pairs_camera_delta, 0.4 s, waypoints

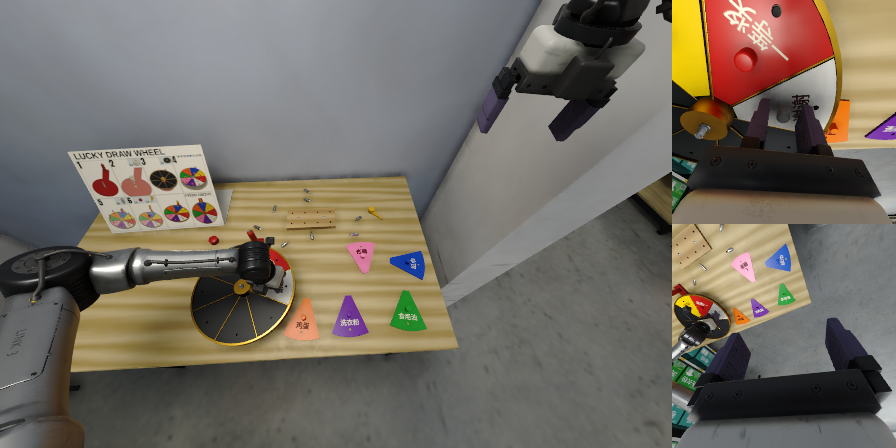R 275 -149 329, 0 56 83, 98 15 -10, 94. L -194 183 677, 0 55 83, 98 17 -11, 34. Base. Head 11 56. Camera 737, 0 -56 -83

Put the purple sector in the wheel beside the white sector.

R: position x=+0 y=+0 z=+0 | L: position x=+46 y=-13 z=-43 rotation rx=+0.1 ry=+2.1 rz=+3.1 | base forward=+0 left=+0 turn_left=+0.0
